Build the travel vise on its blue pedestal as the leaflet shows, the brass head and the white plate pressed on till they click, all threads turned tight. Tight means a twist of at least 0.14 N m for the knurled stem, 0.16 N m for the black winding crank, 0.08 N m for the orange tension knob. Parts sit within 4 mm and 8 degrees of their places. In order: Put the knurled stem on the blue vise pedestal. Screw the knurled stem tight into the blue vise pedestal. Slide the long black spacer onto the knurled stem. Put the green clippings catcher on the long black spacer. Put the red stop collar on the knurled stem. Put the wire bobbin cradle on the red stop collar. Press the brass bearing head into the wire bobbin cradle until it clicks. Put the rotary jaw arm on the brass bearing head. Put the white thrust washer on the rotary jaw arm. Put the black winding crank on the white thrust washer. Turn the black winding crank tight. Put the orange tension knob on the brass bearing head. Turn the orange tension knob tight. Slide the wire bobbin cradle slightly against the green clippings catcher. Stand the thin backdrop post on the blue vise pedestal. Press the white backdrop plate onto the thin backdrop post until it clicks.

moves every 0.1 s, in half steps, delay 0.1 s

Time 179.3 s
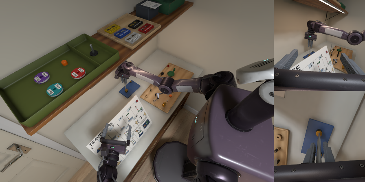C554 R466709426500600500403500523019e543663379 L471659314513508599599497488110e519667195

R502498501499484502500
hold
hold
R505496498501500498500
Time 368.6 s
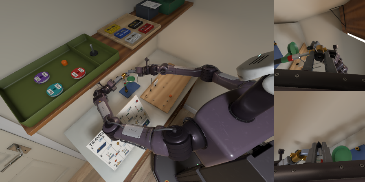C554 R477692442411535530546571553012e609653393 L462687422566500575534410471024e468652306

L507496497555500561510
L507496497533500537507
hold
hold
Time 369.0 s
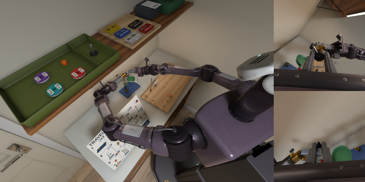C554 R476692442411535530546571553012e609653393 L462687421565500576562442446024e467652306

hold
hold
L502496497500500500500
L495498489
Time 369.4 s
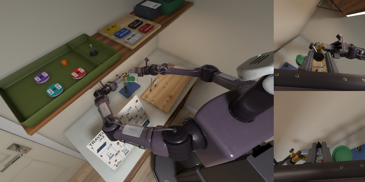C554 R476692441411535530546571553012e608653393 L462686421566500575561442446031e467652306

L490498483497500498500
L493496486485500483500
L500496493470500465500
L504498498456500451500
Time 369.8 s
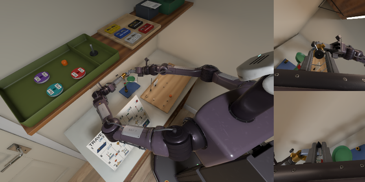C554 R476692441411535530546571553012e608653393 L460687419566500575555432451031e467652305

L506498499447500440500
L506498499444500436500
L504498498443500438500
L502498497445500439500
